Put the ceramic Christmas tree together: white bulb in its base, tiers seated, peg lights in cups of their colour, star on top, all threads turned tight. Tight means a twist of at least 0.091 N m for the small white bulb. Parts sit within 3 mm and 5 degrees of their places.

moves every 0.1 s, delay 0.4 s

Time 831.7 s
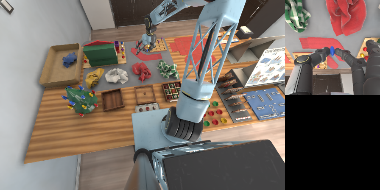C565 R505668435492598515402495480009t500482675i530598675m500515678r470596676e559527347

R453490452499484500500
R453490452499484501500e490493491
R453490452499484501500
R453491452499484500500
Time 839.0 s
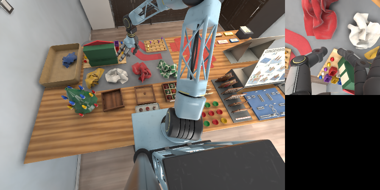C565 R478670432492600501414493449027t500474676i530625657m500524678r470625657e552540361

R535516554500511499500
R534517554500510499500
R534519554500510499500
R533519553500509499500
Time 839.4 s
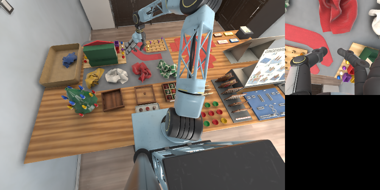C565 R493677454493600500407494463027t500474676i530625657m500524678r470625657e555553370

R530517548500508500500
R524517541500507500500
R517515530501505499500
R510512519501503499500
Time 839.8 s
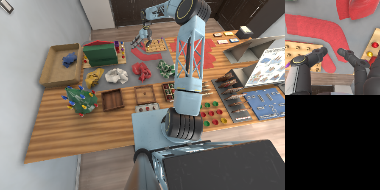C565 R507684476494600499403494477027t500474676i530625657m500524678r470625657e555570379

R504507509
hold
hold
hold
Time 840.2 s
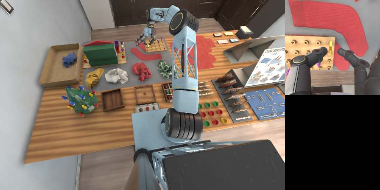C565 R515690489494600499401494484027t500474676i530625657m500524678r470625657e553585385

hold
R500511501t500501500m500499500
R499522501t500504500m500496500
R499526500
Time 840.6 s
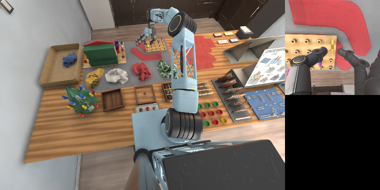C565 R515691490494600499401494484027t500474676i530625657m500524678r470625657e553586385

R499520500t500504500m500496500
R500511499t500504500m500496500
R500506500t500504500m500496500
Rt500504500m500496500
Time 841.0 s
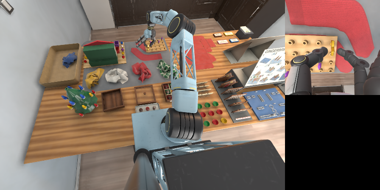C565 R515698490494600499401494484022t500476676i530625657m500521678r470625657e552590386

Rt500504500m500496500
Rt500504500m500496500
Rt500504500m500496500
Rt500504500m500496500
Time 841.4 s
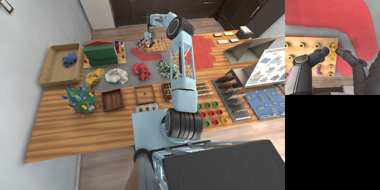C565 R515701490494600499401494484014t500480675i530625657m500517678r470625657e552592387

Rt500499500m500499500
Rt500502499i500498502m500494498r500499501
R500492500t500506497i500494505m500489495r500495504
R499479500t500509496i500493506m500486493r500491508
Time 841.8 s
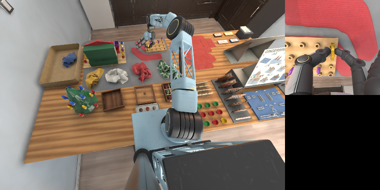C565 R515701490494600499401494484007t500484676i530625657m500514678r470625657e552592387

R495464495i500492506m500488494e504477494
R488456485t500509497i500492506m500488495r500492506
R478455473i500492506r500492506
R469458463i500492505r500492506
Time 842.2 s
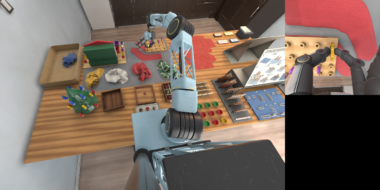C565 R515698490494600499401494484004t500484675i530620661m500512677r470620661e552590386

R462463456499501500500i500492505m500487495r500492505
R460468452i500492505r500495503
R459472451i500492505r500498501
R459474450i500492505r500496502
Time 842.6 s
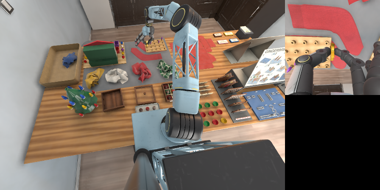C565 R505679478494600500401495485004t500485675i530610668m500512677r470610669e553572380

R458476450499501500500
R457477449e488467477
R457478449i500498501r500496502e488470477
R458479450499501501500
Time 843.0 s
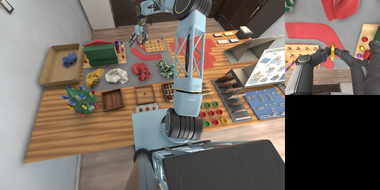C565 R489668458495600500401495486004t500485675i530601674m500512678r470605672e549553370

R458480449r500496502
R457481449
R457481449499501500500i500499500r500497501
R457481449
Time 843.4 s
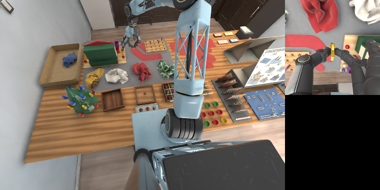C565 R473660440495600500401495487004t500485675i530598675m500512678r470601674e543539360

R457481449i500499500r500497501
R457482449i500498501r500497501
R457482449499501500500
R457483448
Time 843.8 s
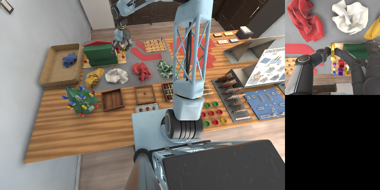C565 R454651417494600500401495488004t500485675i530597676m500512678r470597675e536529350

R457483449
R457484449499501500500
R457484449
R457484448e481494483
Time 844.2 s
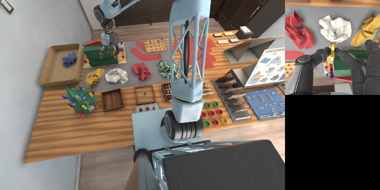C565 R439645399495600500401495489004t500485675i530595676m500512678r470595676e527522340

R457484448500501501500e481495484
R457484449
R456484448
R457485448499501500500
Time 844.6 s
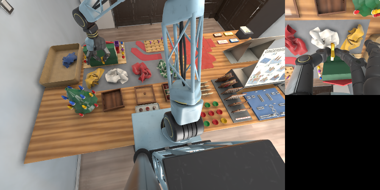C565 R422639378495600500401495490004t500485675i530595676m500512678r470594676e519518332

R457487448
R457488448
R457488448
R458490449
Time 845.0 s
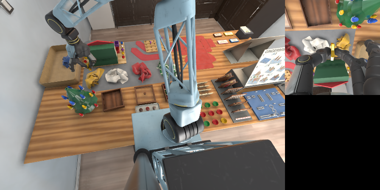C565 R404632357494600500400494492004t500485675i530595676m500512678r470594676e509517325

R462493455500501500500
R468498463
R478504475
R489510486
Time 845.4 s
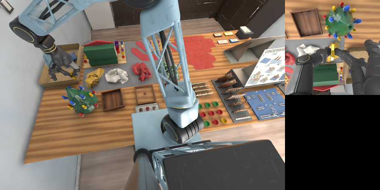C565 R387628336495600500400495492004t500485675i530595676m500512678r470594676e498518320

R497510495
R500506499
hold
hold
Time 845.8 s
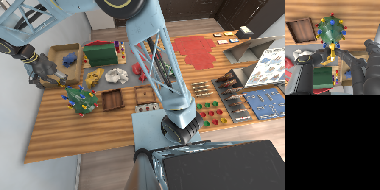C565 R377629324495600500400495493004t500485675i530595676m500512678r470594676e490521317

hold
hold
hold
R501500499
hold
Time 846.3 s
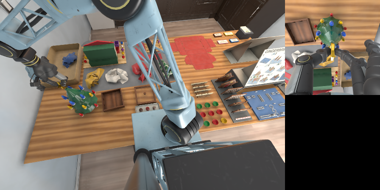C565 R377630324494600500400494493004t500485675i530595676m500512678r470594676e489522317

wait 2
R500503501
R500507502
R500509502
R500509501
R500509500
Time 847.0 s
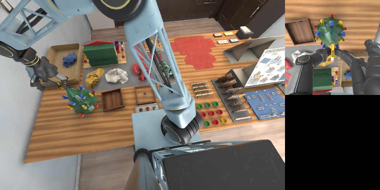C565 R377630324494600500400494493004t500485675i530595676m500512678r470594676e489522317

R500508500
R500505501
hold
hold
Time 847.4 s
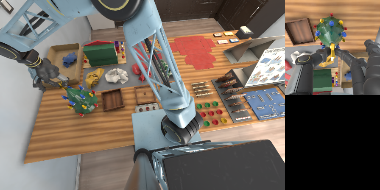C565 R377634324495600500400495493004t500485675i530595676m500512678r470594676e488523318

hold
Rt500504498m500493497
Rt500499500m500499500
Rm500501500
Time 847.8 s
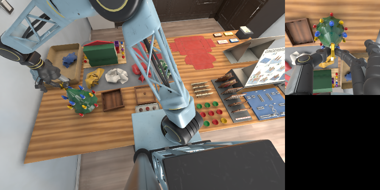C565 R377636324494600500400494493005t500484675i530595676m500513678r470594676e488523319

Rt500499500
Rt500499500m500501500
Rt500499500m500501500
Rt500495500i500502499m500505500r500502499
Rt500490500i500515491m500510500r500515492
Rt500488500i500517491m500512500r500517491
Rt500487500i500516490m500513500r500517490
Rt500487500i500516489m500512500r500515489
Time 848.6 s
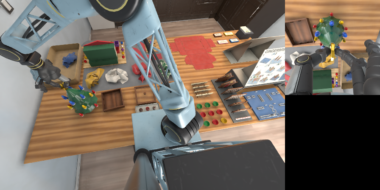C565 R377636325494600500400494493008t500483675i530595676m500514678r470594676e488523319

Rt500487500i500507494m500512500r500513490
Rt500488500i500508493m500511500r500510492
Ri500506495m500508500
Ri500506495r500503498
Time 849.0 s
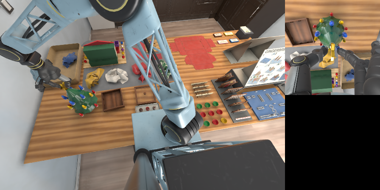C565 R377636325494600500400494493033t500471676i530613667m500527678r470611667e488523319

hold
R501494500r500501499
R501482500i500501499e507496500
R504471500i500501499
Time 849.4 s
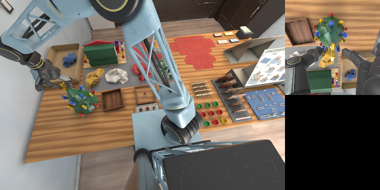C565 R377636325494600500400494493057t500459676i530622659m500539678r470623658e488523319

R508466501
R520466502
R536468505i500502498
R550473509
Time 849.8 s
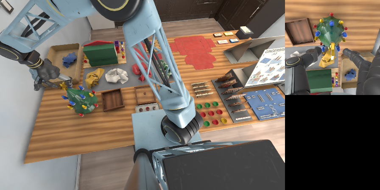C565 R377632325494600500400494493060t500457676i530624658m500540678r470624657e490522318

R556480510
R554489511
R548494509
R539497508
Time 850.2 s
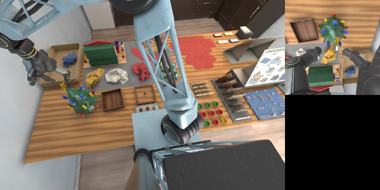C565 R387618326494600500400494493060t500457676i530623658m500540678r470624657e503513312

R528498506
R517499504
hold
R502500500
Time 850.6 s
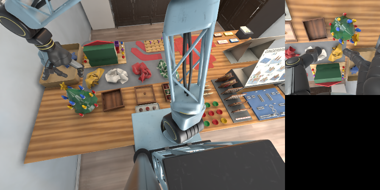C565 R409614330494600500400494493060t500457676i530623659m500540678r470624657e518505303

R500500500500500500500
hold
hold
hold
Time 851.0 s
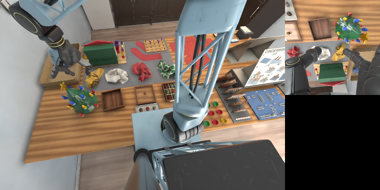C565 R414614331494600500400494493060t500457676i530623659m500540678r470624657e521503301

hold
hold
hold
hold
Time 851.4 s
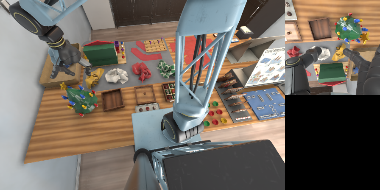C565 R414614331494600500400494493060t500457676i530623659m500540678r470624657e521503301

hold
hold
hold
hold
